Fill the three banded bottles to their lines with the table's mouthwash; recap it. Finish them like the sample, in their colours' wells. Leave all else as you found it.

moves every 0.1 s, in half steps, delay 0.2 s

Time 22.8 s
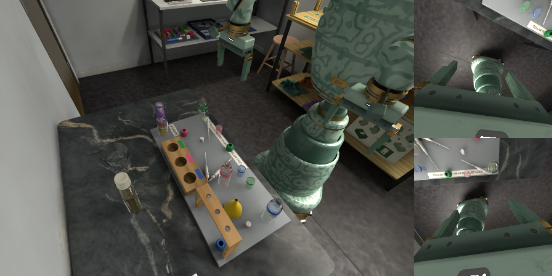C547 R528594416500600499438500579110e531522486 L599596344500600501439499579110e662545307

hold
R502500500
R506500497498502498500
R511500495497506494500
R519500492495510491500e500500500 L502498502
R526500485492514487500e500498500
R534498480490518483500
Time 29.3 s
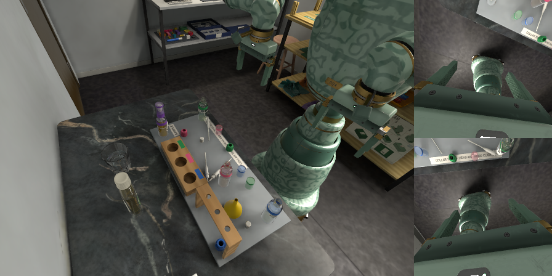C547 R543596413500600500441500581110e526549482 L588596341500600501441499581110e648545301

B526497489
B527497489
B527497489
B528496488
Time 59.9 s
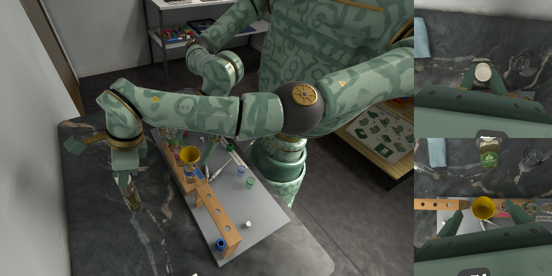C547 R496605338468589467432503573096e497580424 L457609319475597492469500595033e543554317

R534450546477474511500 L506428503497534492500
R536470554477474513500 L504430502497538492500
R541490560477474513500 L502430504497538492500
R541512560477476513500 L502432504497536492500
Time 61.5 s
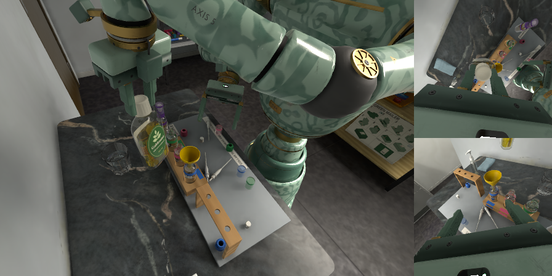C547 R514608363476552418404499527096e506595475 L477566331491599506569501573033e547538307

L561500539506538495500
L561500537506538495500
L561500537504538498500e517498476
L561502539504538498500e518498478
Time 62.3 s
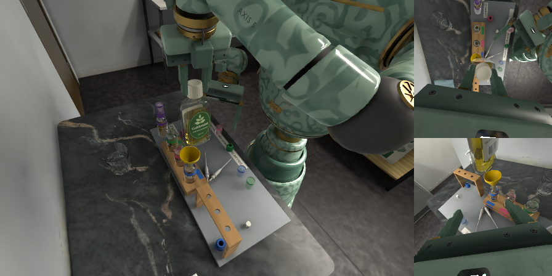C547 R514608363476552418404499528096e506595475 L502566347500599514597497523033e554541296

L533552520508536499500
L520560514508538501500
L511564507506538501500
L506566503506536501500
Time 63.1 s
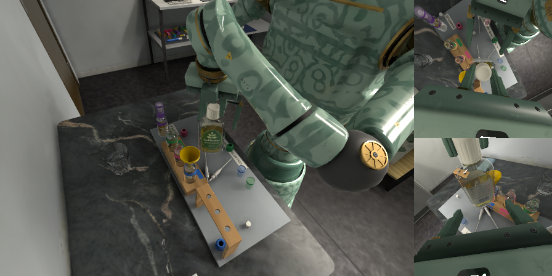C547 R514608363476552418404499528096e506595475 L511590353510597522595498468033e559564297

hold
hold
hold
hold
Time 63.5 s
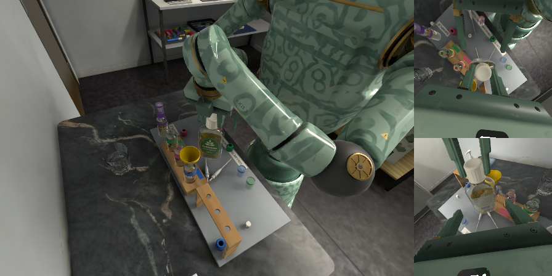C547 R514608363476552418404499528096e506595475 L511596353511596524591500457033e559568298

R494506485502490500500
R486514469502480498500
R483522456500484498500
R486530451500492500500
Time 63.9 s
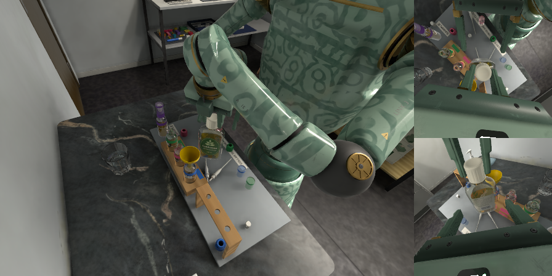C547 R513609360480553418403499523096e503593473 L511595353511596524591500458033e559568298

R493526455
R494520466500498500500
R498512482
R499504492
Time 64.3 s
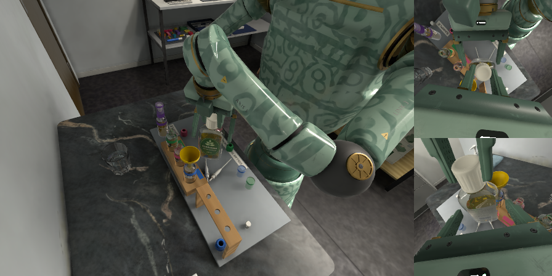C547 R510615351485553417401500517096e502594466 L511595353511596524591500458033e559568298

hold
hold
R502500502500500500468
hold
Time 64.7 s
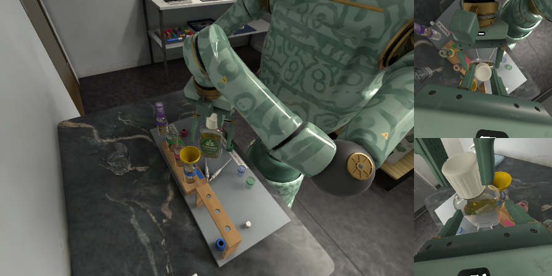C547 R509616349486553417401500517096e502594465 L511595353511596524591500458033e559568298

hold
R500498500
hold
hold
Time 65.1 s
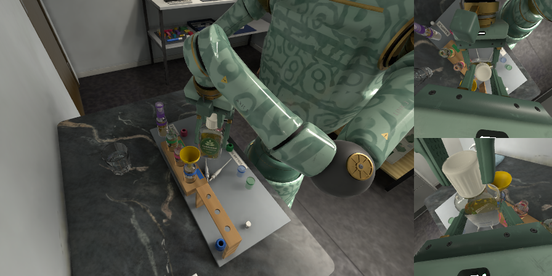C547 R510616349486553417401500517072e502595465 L511595353511596524591500458033e559568298

hold
hold
hold
L502500500500500500513
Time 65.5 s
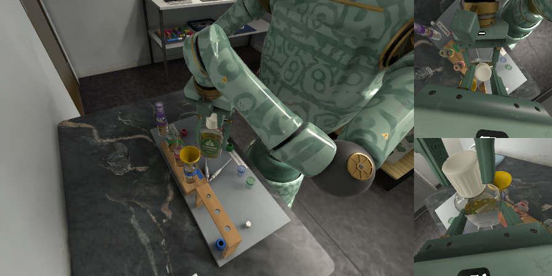C547 R510616349486553417401500517072e502595465 L511595353511596524591500458033e559568298

hold
hold
hold
L500500502498500500500
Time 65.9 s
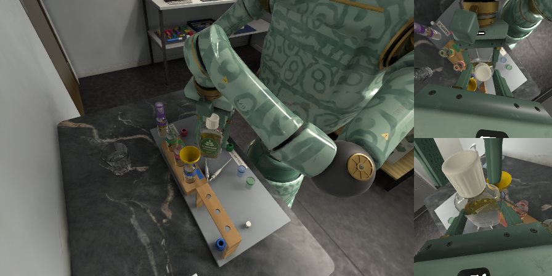C547 R509616349486553417401500517072e502595465 L511596353511596524591500458046e560568298

L500500500485500508500
L500500498473500513500
L500498500469500514500
L498498500473500513500
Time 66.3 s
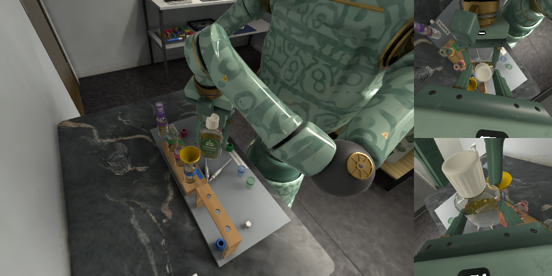C547 R509616349486553417401500517072e502595465 L511596353507598517591500458046e558566298

L500498500483500508500
hold
hold
L500500500
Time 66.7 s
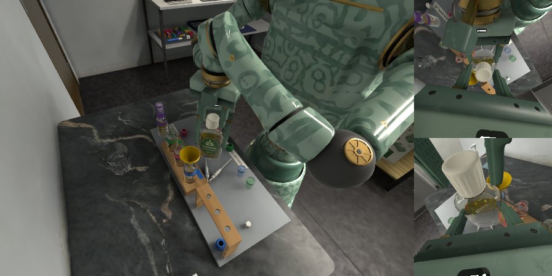C547 R510616349486553417401500517072e502595465 L511596352500600501591500458046e556562299

L500500500500500500478
hold
hold
hold
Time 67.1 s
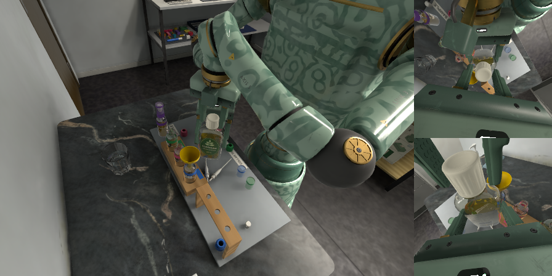C547 R509616349486553417401500517072e502594465 L511596352500600501591500458033e556562299

L502498502500476500500
L500498502500432500500e501480492
L500498502500400500500
L500498500502388500500e501464488
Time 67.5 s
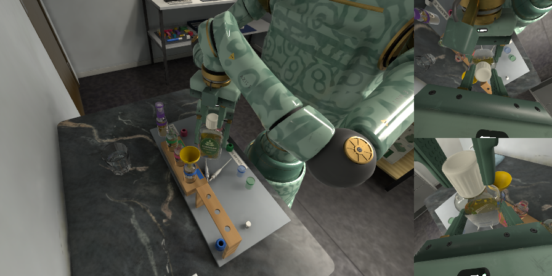C547 R510616349486553417401500516072e502594465 L511596352500600501596500470033e556560298

L502498500502388500500
L500496500500388500500e499464490
L500496502500388500500
L500498502502388500500
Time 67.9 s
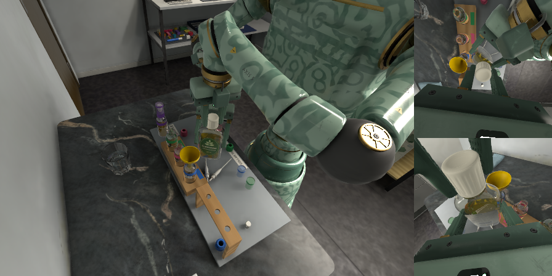C547 R509616349486554417401500517072e502594465 L511596352500600501587500550033e556552296

L500496502502388502500e501464494
L500496502500388502500
L500496502502388502500
L498496502502388502500e502466498
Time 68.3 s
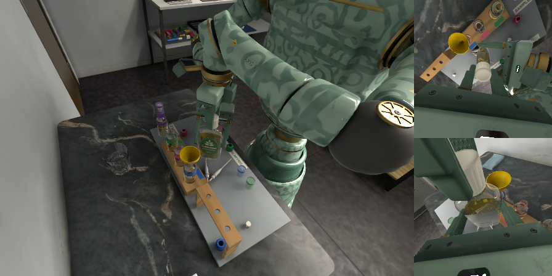C547 R509616349486554417401500517072e502594465 L511596352500600500521500598033e556543295

L498496500502388502500
L500496500502390502500
L500496500500414502500
L500496502500458502500
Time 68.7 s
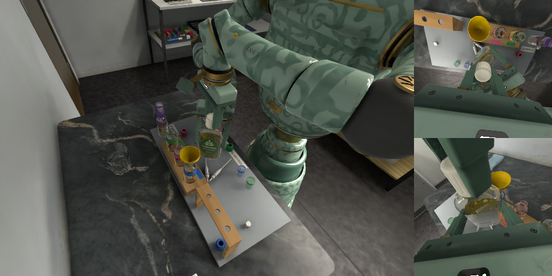C547 R509616349486554417401500517072e502594465 L511596352501600501441500581033e556534295

L498498502500512502513
L498498500500566502500e502530496
L500500500500598502500
L502500500500608502500
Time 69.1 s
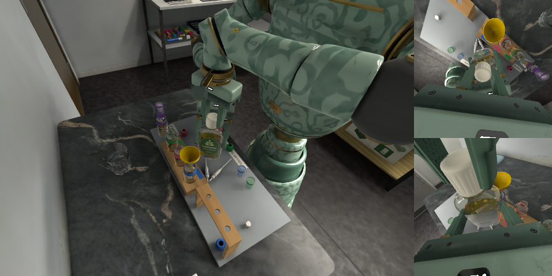C547 R510616349486553417401500517072e502594465 L511595353500600500429500570046e556535295

L502500500500608500500
L502500500500608500500e500542500
L502500500500608500500
L502500500500608500500
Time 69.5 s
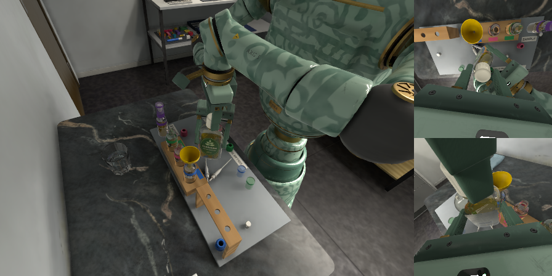C547 R510616349486553417401500517072e502594465 L511595352500600501501499600046e556543295

L500500502498606502500e499538506
L500500502498606502500
L502500500500608500500e499538510
L502498500500608500500
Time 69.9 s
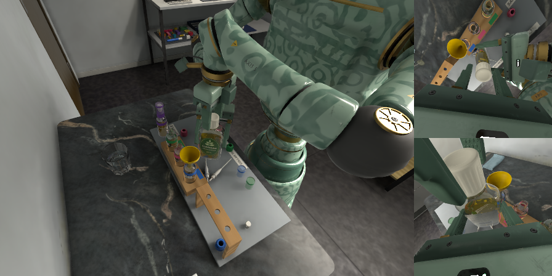C547 R510616349486553417401500517072e502595465 L511595353500600501572500569046e556551296

L502500502500608502500e499538512
L500500502498606502500
L500500500498606500500e500536514
L502500500498608500500e501522510
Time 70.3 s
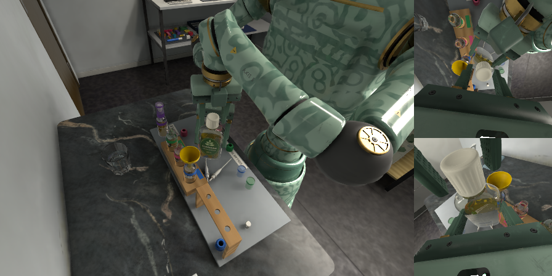C547 R510616349486553417401500517072e502595465 L511595353500600501600500495046e556559298

L502500502500608500500e500506502
L500498502500606500500e500498500
L500498500500606500500e500500500
L500498500500608502500e502500498
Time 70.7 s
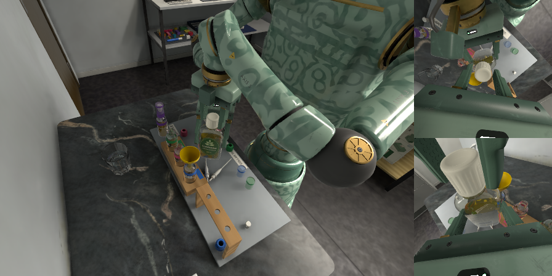C547 R510616349486553417401500517072e502594465 L511595353500600501566501425046e556562299

L502500500500608502500e502502498
L502500500500608500500e500502500
L502500502500608500500e500502502
L500498502500606502500e500498500
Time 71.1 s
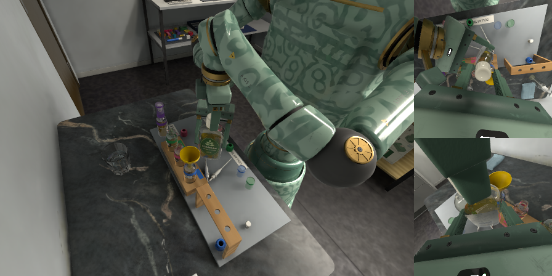C547 R510616349486553417401500517072e502594465 L511595352500600501492501400046e556562299

L500498500500606502500e500498500
L502500500500608500500
L502500500500584500500e500512504
L500500500500540500500
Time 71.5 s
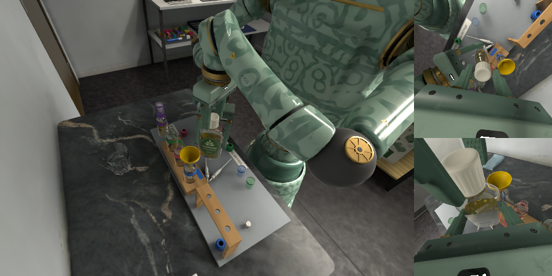C547 R510616349486553417401500517072e502594465 L511595352500600501423500436046e556563299

L500498500500486500478
L502498502500434500500
L502498500500402500500
L500498500500392500500e499464488
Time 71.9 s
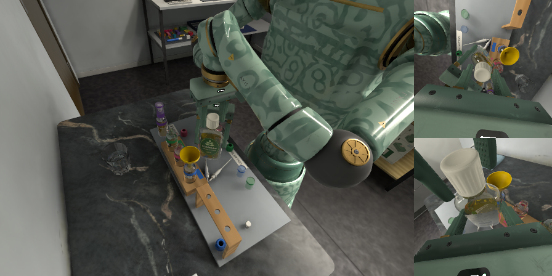C547 R509616349486554417401500517072e502594465 L511595353500600501414501448034e556561299

L500496500500390500500
L500496500500390500500
L502496500500392500500
L502496502500392500500e499464494
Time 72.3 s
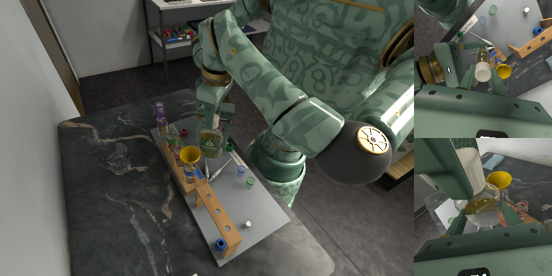C547 R509616349486554417401500517072e502594465 L511595352500600501478501402034e556552296

L500496502500392500500
L500496502500392500500
L500496502502392500500
L500496502502392500500
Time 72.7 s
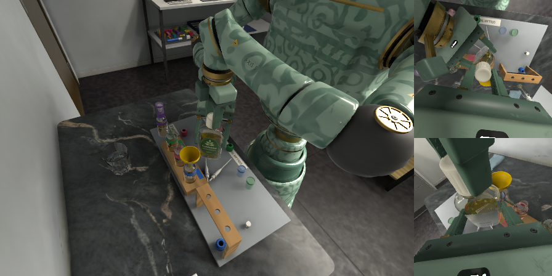C547 R509616349486553417401500517072e502594465 L511595352500600500555500417034e556544295

L500496502502392500500
L500496502500390502500e502468500
L500496502500390502500
L500496502502392502500
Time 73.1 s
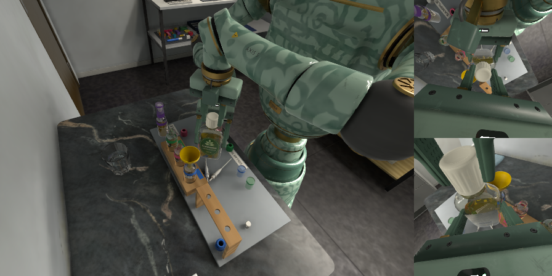C547 R509616349486554417401500517072e502594465 L511595352501600500598499483034e556536295

L500496502502392502500
L498496502502392502500
L498496502500392502500
L498494502500392502500
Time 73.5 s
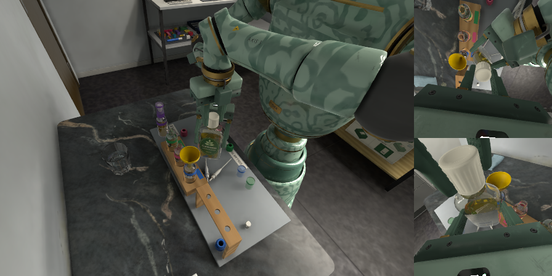C547 R509616349486553417401500517072e502594465 L511595352501600500580499560034e556528296

L498494502502392502500
L500496502502392502500
L500496502500392502500
L498494502500392502500
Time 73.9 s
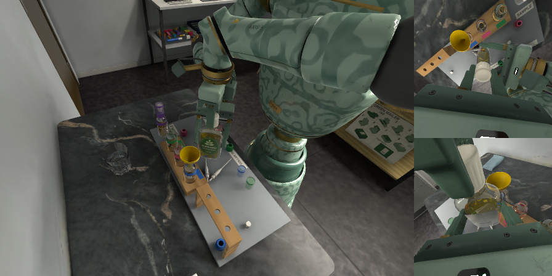C547 R509616349486553417401500517072e502594465 L511595352501600501512499599034e556519299

L498494502500392502500
L498494502500392502500
L498496502500416502500
L500496502500458502500
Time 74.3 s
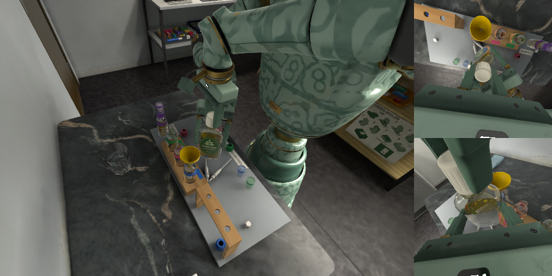C547 R509616349486553416401500517072e502594465 L511595352501600500436500577034e556510303

hold
hold
hold
L502494500
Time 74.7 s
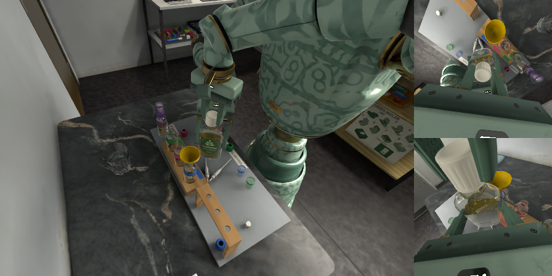C547 R510616349486553417401500517072e502594465 L511594352500600501417500556034e557508305

L504490498500500498500
L504492500
hold
hold
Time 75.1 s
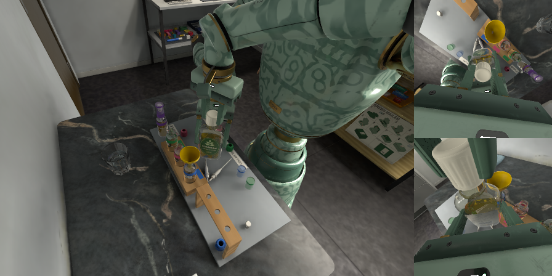C547 R510616349486553417401500517072e502594465 L511593352501600500417500556034e557507304

hold
L509478491500502500500
L520462480500506500500
L543468455500514500500
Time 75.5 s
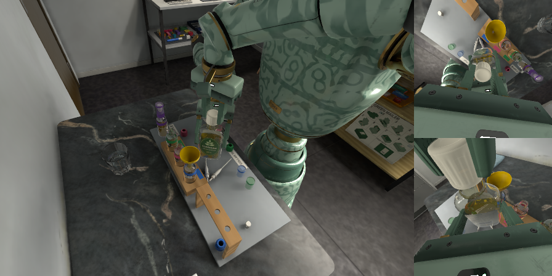C547 R510616349486553417401500517072e502594465 L512593352501600500417500556034e558506304

L563484434500524500500
L570502426500528500500
L568520428498530498500
L556546441498530498500
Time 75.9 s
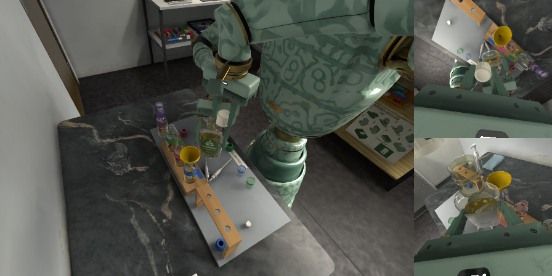C547 R510616349486553417401500517072e502594465 L521587341500600501425499566034e571505291

L543572455498530498500
L529590471500530498500
L518596482500530500500
L513600488500530502500
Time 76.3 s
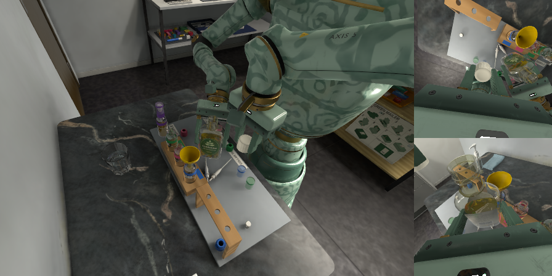C547 R510616349486553417401500517072e502594465 L532599330501600500442500581034e578516282

L511600491500530502500
L511600489500530502500
L511600489498530502500
L511600491498528500500
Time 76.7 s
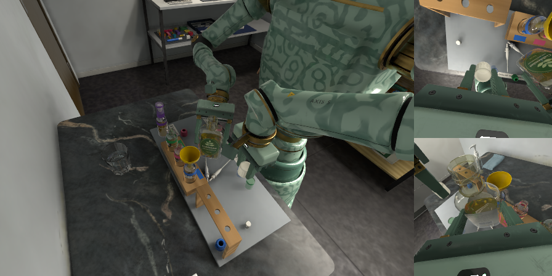C547 R510616349486553417401500517072e502594465 L534621327501600501462499592034e576532279

L509596493500524500500
L506578495500514502500
L504556498500506502500e504550502
L502532500e510538499
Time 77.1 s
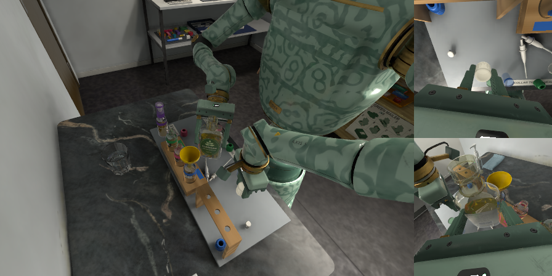C547 R510616349486553417401500517072e502594465 L536642325501600501480500598034e575546280

L500514500e510524499
L500504500
hold
hold
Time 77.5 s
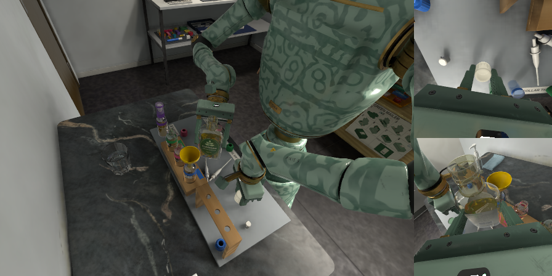C547 R510616349486553417401500517072e502594465 L536648325500600501482499598034e576552280

L500498500
hold
hold
hold
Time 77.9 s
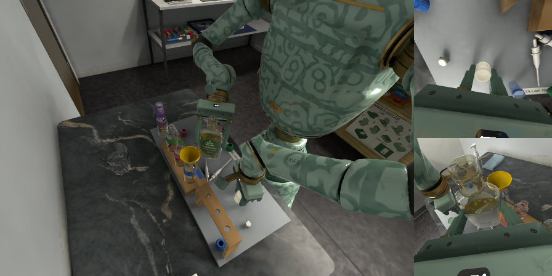C547 R510616349486553417401500517072e502594465 L536648325500600501481499598034e576552280

L500498502
hold
hold
hold
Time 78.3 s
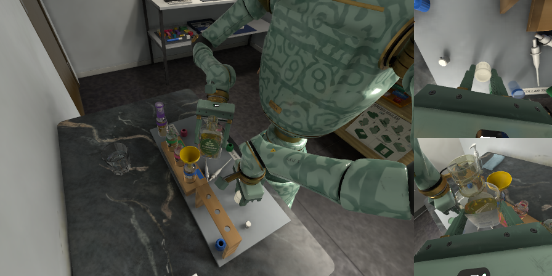C547 R510616349486553417401500517072e502594465 L536648325500600501481499598034e576552280

L500498500500500500519
hold
hold
hold
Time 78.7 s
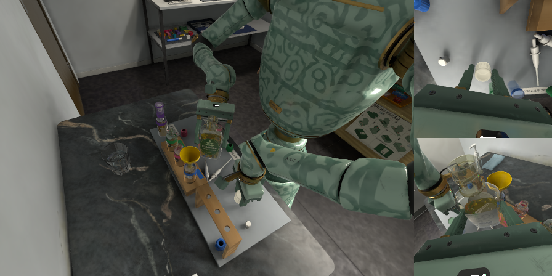C547 R510616349486553417401500517072e502594465 L536648325500600501481499598053e576552280

L502486500
L502462500
R502494498501504494500 L498452500500502504504
R506486495504508479500 L498458502505506511500
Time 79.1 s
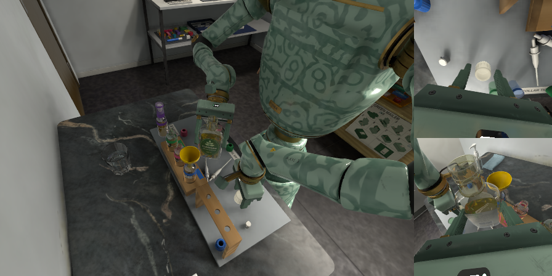C547 R510616349486553417401500517072e502594465 L536646325500600501481499598053e577549279

R509482493505512469500 L496468502508512519500
R509480491506514467500 L494472503509516525500
R511480489508514467500 L494474505509518529500
R511482489508514467500 L494472505508518531500
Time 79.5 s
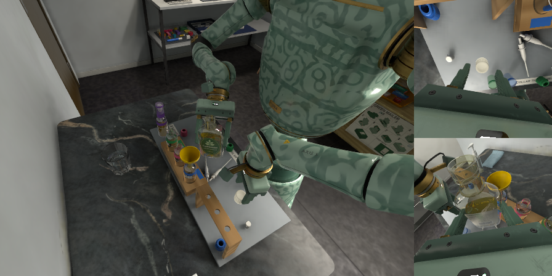C547 R511614348490558419404516524072e502594461 L535637325490599505488493599057e585547275

R513486486508514467500e492496469 L494472503508518531500
R514490484508516467500e494496466 L494472503508518531500
R514492482509516469500 L494472503506516534500
R514496482509516469500 L494470503504516534500
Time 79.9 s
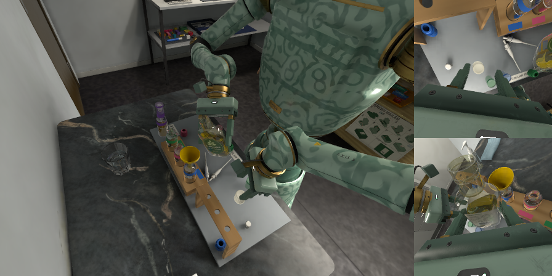C547 R513611345497564424414537535072e500593454 L534631326469594514504486599057e598548271

R514500482509516469500 L496478504504516534500
R514500482510518469500 L498494502504516534500
R514502482511518471500 L498508502504514534500
R514506482513518470500 L496514502502514534500
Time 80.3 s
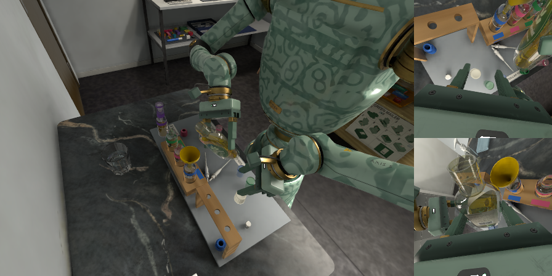C547 R516611341503569428430553548072e501594447 L533626327449583523520485597057e611551269

R514510484513518470500 L496518502500514534500
R513512486513518470500 L496518500500512534500
R511514489513518470500 L496516502500512536500
R511516489513518472500 L496516502500510536500
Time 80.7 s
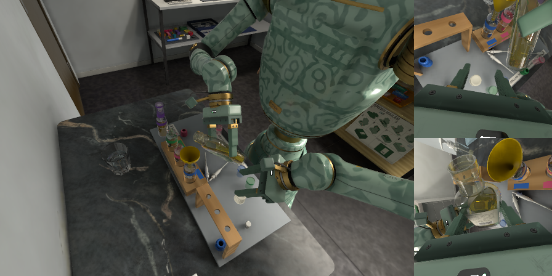C547 R519613337510574434451562561072e502594441 L532630327433567530533490594057e620559271

R509514491510514479500 L500514502499508528500
R504506498505508489500
L500500500498500504500
hold
